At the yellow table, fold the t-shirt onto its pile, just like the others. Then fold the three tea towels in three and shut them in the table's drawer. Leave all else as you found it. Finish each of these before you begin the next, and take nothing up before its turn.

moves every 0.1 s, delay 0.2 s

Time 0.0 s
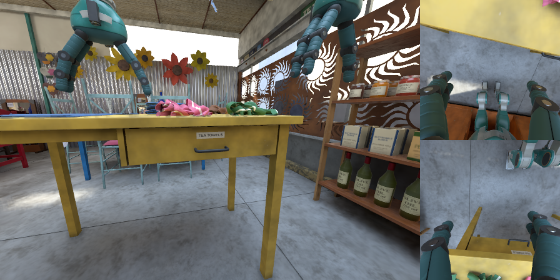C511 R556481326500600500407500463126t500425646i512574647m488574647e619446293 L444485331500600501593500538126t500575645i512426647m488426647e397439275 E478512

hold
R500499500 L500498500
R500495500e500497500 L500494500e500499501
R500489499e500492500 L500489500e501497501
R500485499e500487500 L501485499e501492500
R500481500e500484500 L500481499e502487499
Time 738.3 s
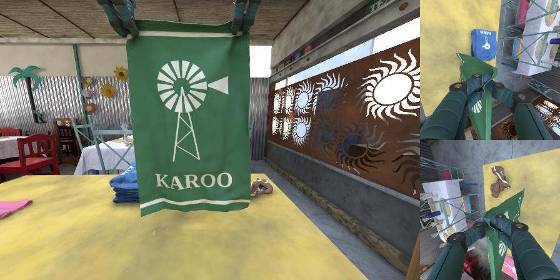C510 R516454332498585553503553415000t500495646i512499646m488503647e572404250 L458455330498585553497447585000t500500643i512496647m488496647e399438268 E500510

hold
hold
hold
hold
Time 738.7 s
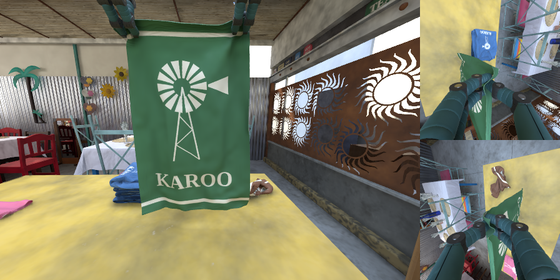C510 R516454332498585553503553415000t500495646i512499646m488503647e572404250 L458455330498585553497447585000t500500643i512496647m488496647e399438268 E500510

hold
hold
hold
hold
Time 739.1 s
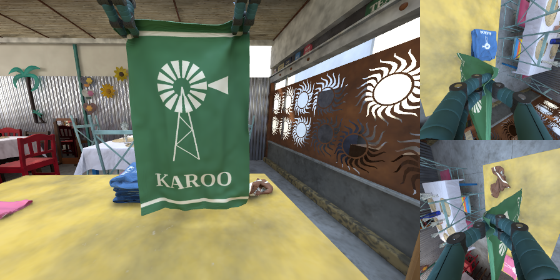C510 R516454332498585553503553415000t500495646i512499646m488503647e572404250 L458455330498585553497447585000t500500643i512496647m488496647e399438268 E500510

hold
hold
hold
hold
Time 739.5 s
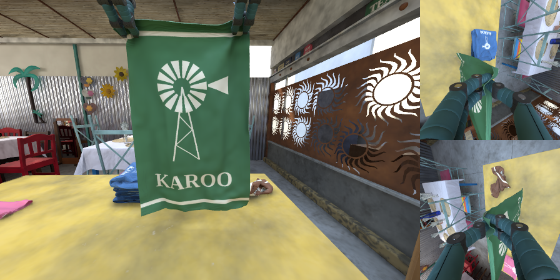C510 R516454332498585553503553415000t500495646i512499646m488503647e572404250 L458455330498585553497447585000t500500643i512496647m488496647e399438268 E500510

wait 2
B500503500
B501508501
B502515502
B503521502
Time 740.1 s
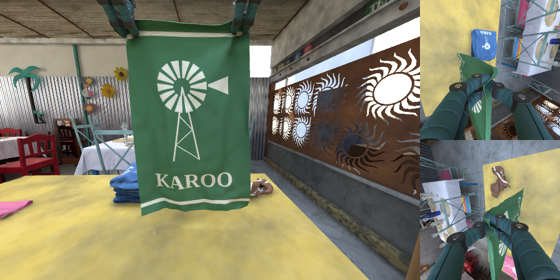C510 R516454332498585553503553415000t500495646i512499646m488503647e572404250 L458455330498585553497447585000t500500643i512496647m488496647e400438268 E500510

L496500501 B504526502
B504529503
B504532504
B505534504
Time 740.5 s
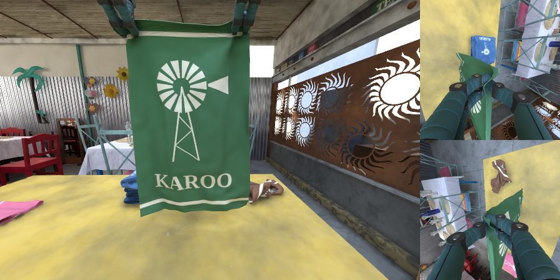C510 R516454332498585553503553415000t500495646i512499646m488503647e573404249 L458455330498585553497447585000t500500643i512496647m488496647e401438268 E500510

B505535503
B505535503
B505534503
B504532503
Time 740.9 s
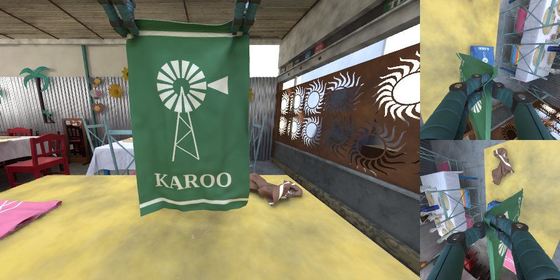C510 R516454332498585553503553415000t500495646i512499646m488503647e572404250 L458455330498585553497447585000t500500643i512496647m488496647e400438268 E500510

B504528503
B503524503
B503519502
B502513501
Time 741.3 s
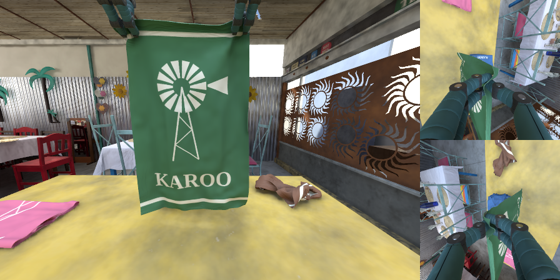C510 R516454332498585553503553415000t500495646i512499646m488503647e573404250 L458455330499585553497447585000t500500643i512496647m488496647e401438268 E500510

B501507501
hold
hold
hold
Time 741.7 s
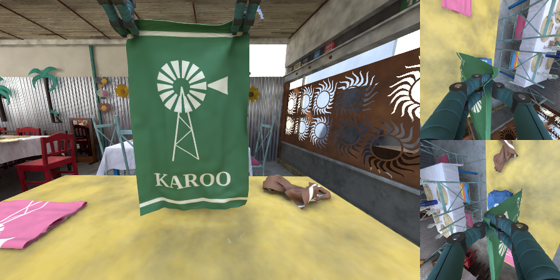C510 R516454332498585553503553415000t500495646i512499646m488503647e572404250 L458455330499585553497447585000t500500643i512496647m488496647e400438268 E500510

hold
hold
hold
hold
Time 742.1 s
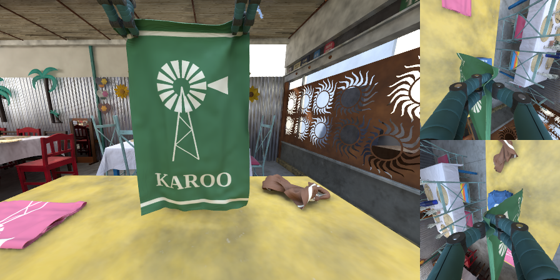C510 R516454332498585553503553415000t500495646i512499646m488503647e572404250 L458455330498585553497447585000t500500643i512496647m488496647e399438268 E500510

hold
R500500500 L500500500
hold
hold
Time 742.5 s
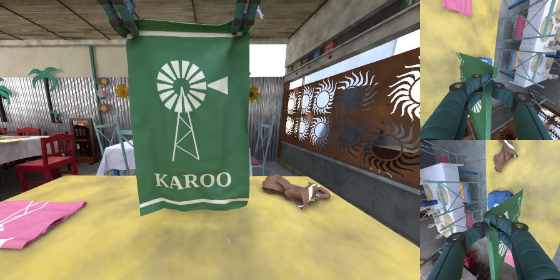C510 R516454332498585553503553415000t500495646i512499646m488503647e572404250 L458455330498585553497447585000t500500643i512496647m488496647e399438268 E500510

hold
hold
hold
hold
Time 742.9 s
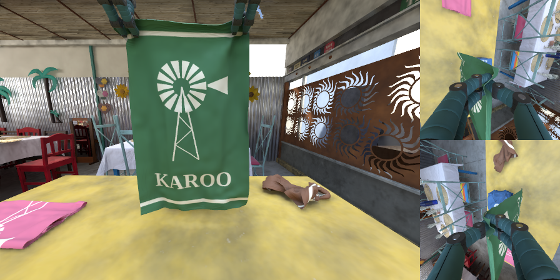C510 R516454332498585553503553415000t500495646i512499646m488503647e572404250 L458455330498585553497447585000t500500643i512496647m488496647e399438268 E500510

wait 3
R501500502 L500500502
R502501504 L501501504501500500500
R503501506501500500500 L503501507
R504501508502501500500 L503501509501500500500
R506502510 L504501511502501500500
R506502512501501500500 L505502513
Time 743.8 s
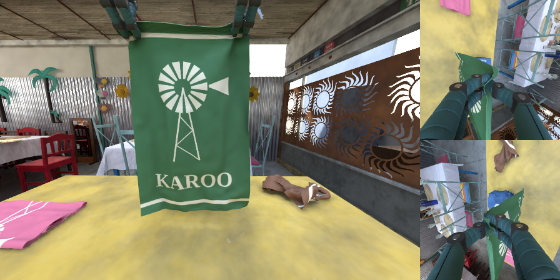C510 R517455334498584554503554416000t500495646i512499646m488503647e572404251 L459455332499584554497446584000t500500643i512496647m488496647e401438269 E500510

R507502513502501500500 L505502514502501500500
R507502513 L505502514
R507502513502501500500 L505502514502501501500
R506502513502501499500 L505502514502501501500
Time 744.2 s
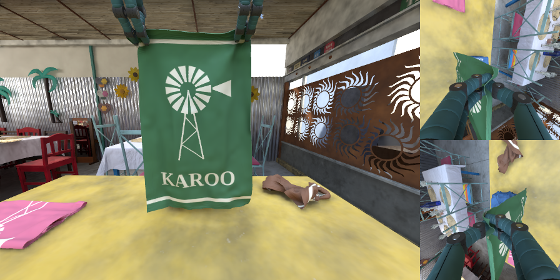C510 R519456339498583556501556417000t500495646i512499646m488503647e572406253 L461456338500583556498444583000t500500643i512496647m488496647e404439271 E500510

R505501511502501499500 L504501512502500500500
R504501509502501500500 L503501510502500500500
R503501506 L502500507
R503501504 L501500505
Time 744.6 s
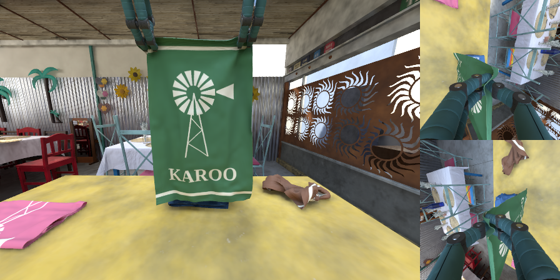C510 R522456344499581558501558419000t500495646i512499646m488503647e572407255 L463456344500581558499442581000t500500643i512496647m488496647e407440273 E500510

L500500503
R501500501
hold
hold
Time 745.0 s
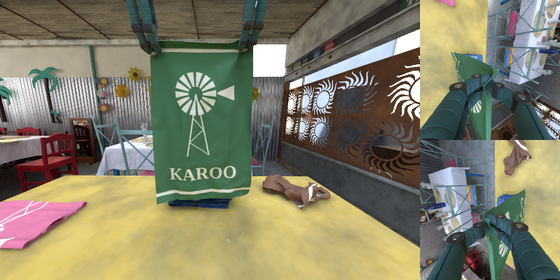C510 R522456346499581558501558419000t500495646i512499646m488503647e572408255 L464456345500581558499442581000t500500643i512496647m488496647e408440274 E500510

hold
hold
hold
hold
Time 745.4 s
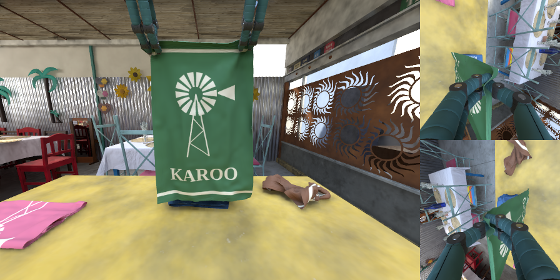C510 R522456346499581558501558419000t500495646i512499646m488503647e572408255 L464456345500581559499441581000t500500643i512496647m488496647e408440274 E500510

hold
hold
hold
hold
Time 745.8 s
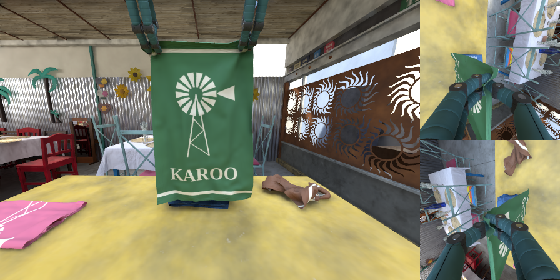C510 R522456346499581558501558419000t500495646i512499646m488503647e572408255 L464456345500581559499441581000t500500643i512496647m488496647e408440274 E500510

hold
hold
hold
hold
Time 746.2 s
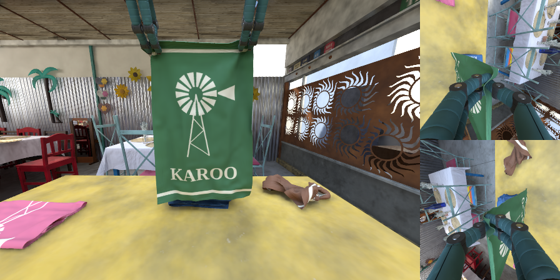C510 R522456346499581558501558419000t500495646i512499646m488503647e572408255 L464456345500581559499441581000t500500643i512496647m488496647e408440274 E500510

hold
hold
hold
hold
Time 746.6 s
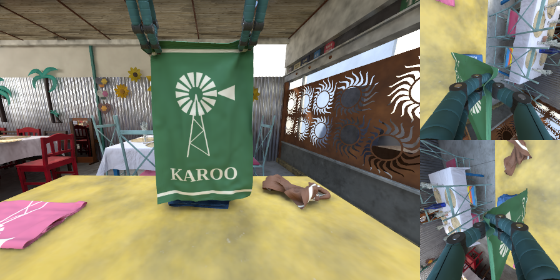C510 R522456346499581558501558419000t500495646i512499646m488503647e572408255 L464456345500581559499441581000t500500643i512496647m488496647e408440274 E500510

hold
hold
hold
hold
